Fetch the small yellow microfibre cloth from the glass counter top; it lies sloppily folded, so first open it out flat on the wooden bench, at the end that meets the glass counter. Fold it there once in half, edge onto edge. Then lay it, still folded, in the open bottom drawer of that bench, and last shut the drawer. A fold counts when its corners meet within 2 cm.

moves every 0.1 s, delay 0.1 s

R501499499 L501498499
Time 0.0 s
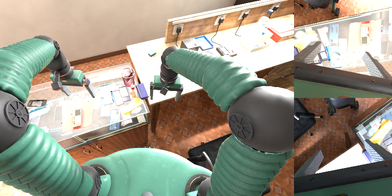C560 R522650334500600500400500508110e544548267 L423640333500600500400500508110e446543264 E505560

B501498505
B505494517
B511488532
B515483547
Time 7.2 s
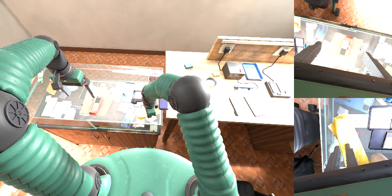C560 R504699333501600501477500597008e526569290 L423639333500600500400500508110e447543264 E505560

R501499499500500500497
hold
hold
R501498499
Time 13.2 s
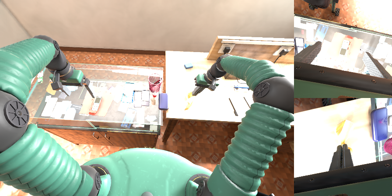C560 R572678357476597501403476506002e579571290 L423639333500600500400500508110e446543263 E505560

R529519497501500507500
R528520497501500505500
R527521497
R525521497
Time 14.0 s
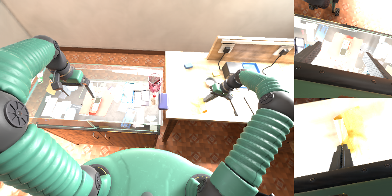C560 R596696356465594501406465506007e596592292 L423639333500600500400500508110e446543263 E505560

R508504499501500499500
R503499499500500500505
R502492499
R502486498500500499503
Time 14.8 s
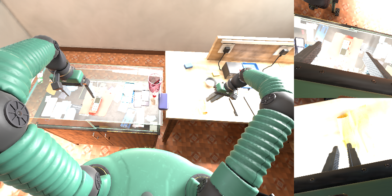C560 R599690355472596502404472506022e591582290 L423639333500600500400500508110e445543263 E505560

R484475496498500483500
R484478496498500483500
R487483497499500487500
R492488498500500492500
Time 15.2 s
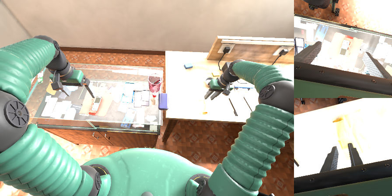C560 R593680354495600500400495506027e579570289 L423639333500600500400500508110e446543263 E505560

R497493498
R500497499499500499503
hold
R500499499
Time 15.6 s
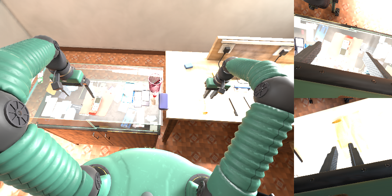C560 R592678354500600500400500506030e577569289 L423639333500600500400500508110e446543264 E505560

hold
hold
hold
R498506500500499500496
R497516502500497500489
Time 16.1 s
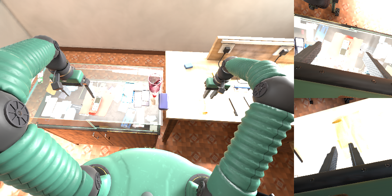C560 R592679354500600500400500506030e577569289 L423639333500600500400500508110e446543263 E505560

R495529504501496499500
R494538505501496499500
R494537503501496500500
R495530502
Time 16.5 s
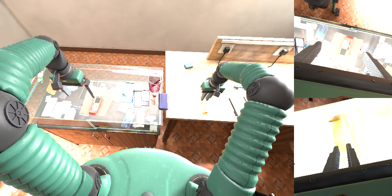C560 R589692356500600500400500501019e577577295 L423639333500600500400500508110e446543263 E505560

R498520500501499500500
R499512499500500499497
R500506499
hold
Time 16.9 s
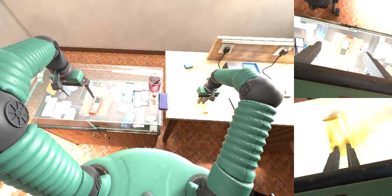C560 R588700356501600500400501500016e577581298 L423639333500600500400500508110e446543263 E505560

R500500499
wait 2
R500500499
R500501499
R500501499
R500502499
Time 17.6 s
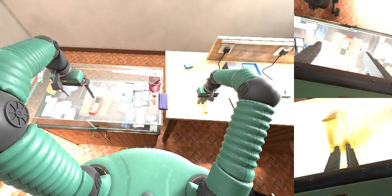C560 R589701356501600500400501500016e577581298 L423639333500600500400500508110e446543264 E505560

hold
hold
R500501499
R500500499500500501493
R500499499
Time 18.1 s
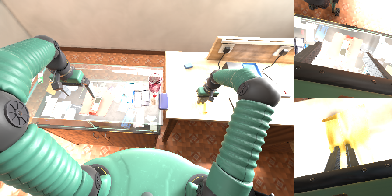C560 R589701356501600500400501500015e577581298 L423639334500600500400500508110e446544264 E505560

hold
hold
R499499499500500500497
hold
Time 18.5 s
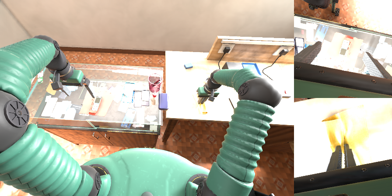C560 R589701356500600500400500500004e578581298 L423639333500600500400500508110e446543264 E505560

R500499499
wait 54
R500499499500500500496
R500499499500500500497
R500499499500500500508
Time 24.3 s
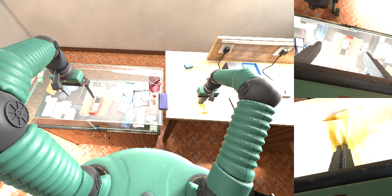C560 R589701356500600500400500500003e578581298 L423639333500600500400500508110e446543263 E505560

hold
R501500499501500500508
R503500499
R504499499500500500508
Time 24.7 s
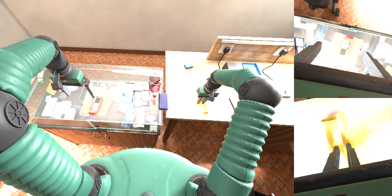C560 R589701356500600500400500500020e578581298 L423639333500600500400500508110e446543263 E505560

R504499499
R503500499500500500506
R503499499
R503499499
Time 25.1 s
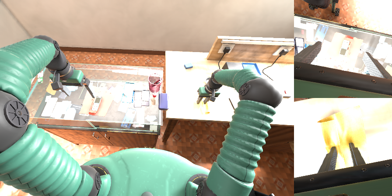C560 R590701356500600500400500499034e578581298 L423639333500600500400500508110e446543263 E505560

hold
hold
hold
R500496499500500500503
R499493498500499500496
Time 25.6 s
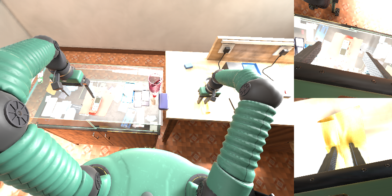C560 R591701356500600500400500499037e579581297 L423639333500600500400500508110e446543263 E505560

R494489496
R487487494500498500487
R478489492500497500500
R472495489500496500497
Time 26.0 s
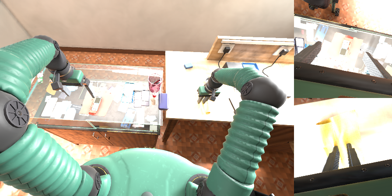C560 R586697354500600500400500497021e576577296 L423639333500600500400500508110e446543263 E505560

R474503491500497500500
R481508494500498500500
R489510497
R496508498
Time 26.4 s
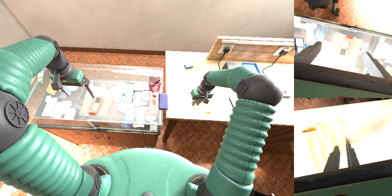C560 R578699352501600500400501493018e573575296 L423639333500600500400500508110e446543263 E505560

R499504499
R500501499500500500497
hold
hold
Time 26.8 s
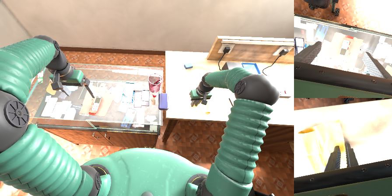C560 R577701352501600500400501493015e572576297 L423639333500600500400500508110e446543263 E505560

R500500499500500500493
hold
R500500499500500501503
hold
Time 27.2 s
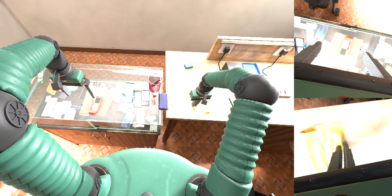C560 R578701352500600500400500493007e572577297 L423639333500600500400500508110e446543264 E505560

hold
hold
R500500498500500500495
R500500498500500500495
hold
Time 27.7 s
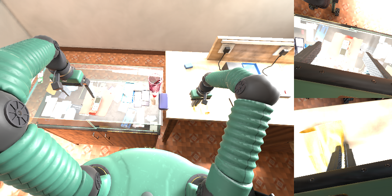C560 R578701352500600500400500493003e573577297 L423639333500600500400500508110e446544264 E505560

R500500499500500500504
R500500499500500500495
hold
hold
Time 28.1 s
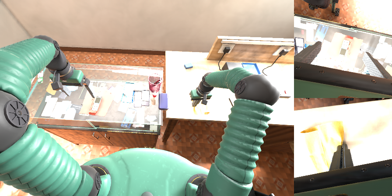C560 R578701352500600500400500493002e572577297 L423639333500600500400500508110e446543264 E505560

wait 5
R502495499
R504489499
R508480499
R512472500
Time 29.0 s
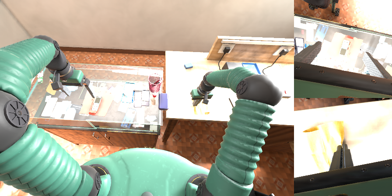C560 R579698352500600500400500493002e573575296 L423639333500600500400500508110e446543263 E505560

R516467500500501500500
R518465501500502500500
R522465501500503500500
R524466502500503500500
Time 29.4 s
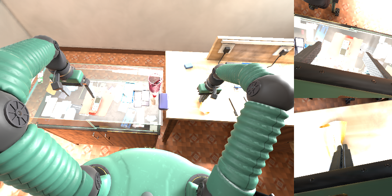C560 R587683353500600501400500496002e575569290 L423639333500600500400500508110e446543263 E505560

R523468502499503500500
R520471503
R515479502500501500500
R509487501
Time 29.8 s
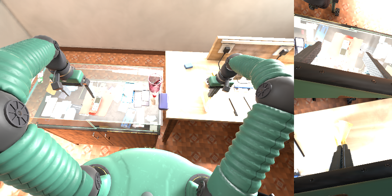C560 R594673354500600500400500499002e577567287 L423639333500600500400500508110e446543263 E505560

R504493500
hold
hold
hold
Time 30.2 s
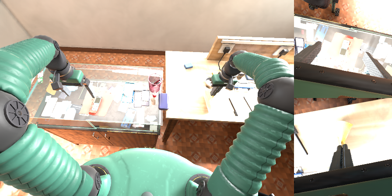C560 R596671354500600500400500499002e577567287 L423639333500600500400500508110e446543263 E505560

hold
hold
hold
hold
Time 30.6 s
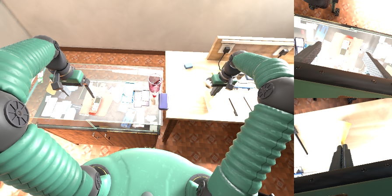C560 R596671354500600500400500499002e577567287 L423639333500600500400500508110e446543263 E505560

R495499499500500498500
R489500499500500495500
R479502499500500491500
R471505500500499487500
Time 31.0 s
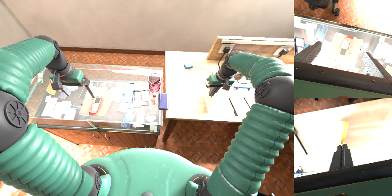C560 R592672354507600500400507499002e572565287 L423639333500600500400500508110e445543263 E505560

R467509499500499485500
R467513499501499484500
R469519499501500485500
R471524499500500486500
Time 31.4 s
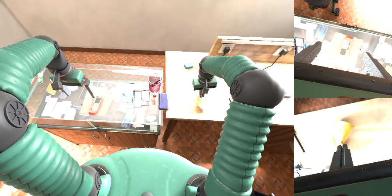C560 R579678354528596501404528498002e557565291 L423639333500600500400500508110e446543263 E505560

R475527499500500490500e472517517
R478528498500500494500e480518515
R483528498
R487527498
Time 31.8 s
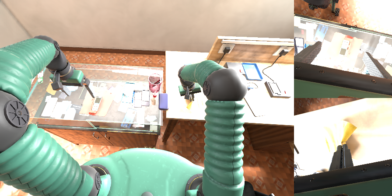C560 R569690354538593500407538498002e547572297 L423640333500600500400500508110e446543263 E505560

R492523498
R495519499501499500514
R497512499501500500506
R497506499
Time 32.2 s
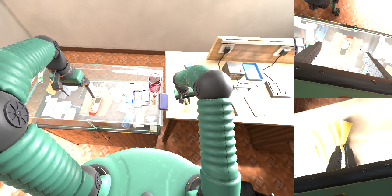C560 R567699354538593501407538498007e544577301 L423639333500600500400500508110e446543263 E505560

R494501498500500500500
R491498498500499500503
R488491499
R488485499500500501503
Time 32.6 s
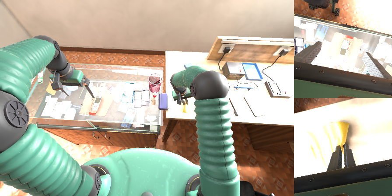C560 R563698354538593501407538498008e542577300 L423639333500600500400500508110e446543263 E505560

R493477498500500504500
R501471496500500508503
R510469495500500513500
R515470495499500517503
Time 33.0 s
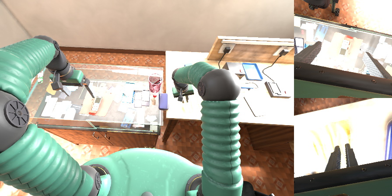C560 R562688353528596501404528498014e550568295 L423640333500600500400500508110e447543263 E505560

R518473495499500519500
R517475495499500518500
R513481496499501514500
R508486497500501510500
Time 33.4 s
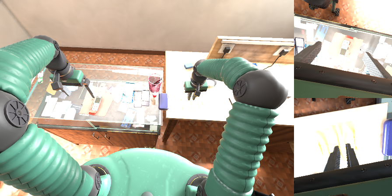C560 R568678352505600500400505498017e564563288 L423639333500600500400500508110e446543264 E505560

R503493498
R501497499500500502500
hold
hold
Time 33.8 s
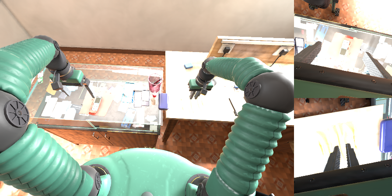C560 R569677352500600500400500498017e567563287 L423639333500600500400500508110e446543264 E505560

hold
R496505500500499500500
R491514501
R485527504500498500500
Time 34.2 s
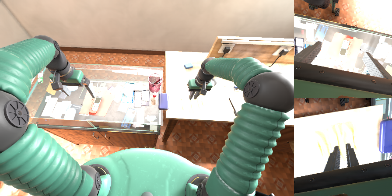C560 R568678352500600500400500497017e567563288 L423639333500600500400500508110e446543264 E505560

R481536506500497500500
R482539506500497500500
R486535504500498500500
R492527502
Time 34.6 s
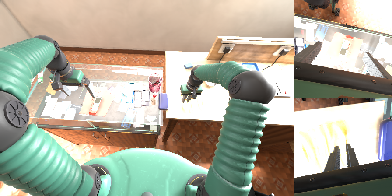C560 R560695354500600499400500493017e564574297 L423640333500600500400500508110e446543263 E505560

R497518500
R500510498
R501504498
R500501499
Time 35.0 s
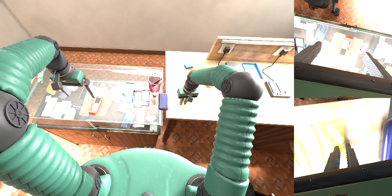C560 R559701355500600499400500493017e564577300 L423639333500600500400500508110e446543263 E505560

R500500499
hold
R500499499500500500494
hold
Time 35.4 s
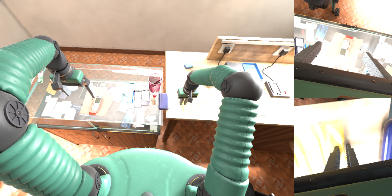C560 R559701355500600500400500493011e564577300 L423639333500600500400500508110e446543264 E505560

R500500499500500500497
hold
R500499499500500500497
hold
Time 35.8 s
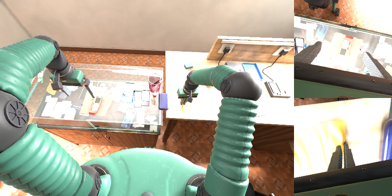C560 R559701355500600499400500493002e564577300 L423639333500600500400500508110e446543264 E505560

R501500499
hold
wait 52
R503497499500500503500
R505494499500500506500
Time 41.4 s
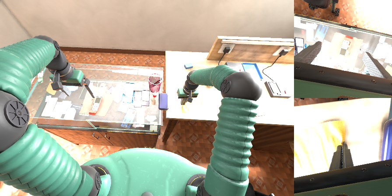C560 R559701355500600499400500493002e564577300 L423639333500600500400500508110e446543264 E505560

R508488500500500510500
R512483500499500514500
R516481500499500517500
R518483500499500519500
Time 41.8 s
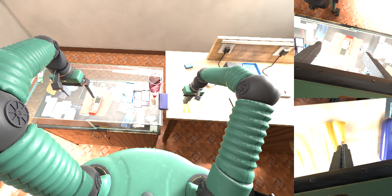C560 R564695355482598498402482493002e578578296 L423639333500600500400500508110e446543263 E505560

R521486500499500519500
R524489500499500518500
R526492501499500517500
R527495501499500516500
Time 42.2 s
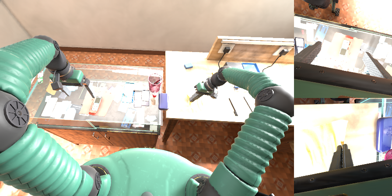C560 R573691356458591497410458494002e593587292 L423639333500600500400500508110e446543263 E505560

R526500501499500513500
R525504500499500509500
R523509500
R521512500
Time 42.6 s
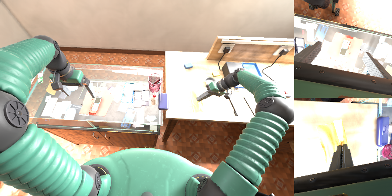C560 R584693356446584496416446494002e599600293 L423639333500600500400500508110e446543263 E505560

R518512500
R515511500
R510509500
R506505499
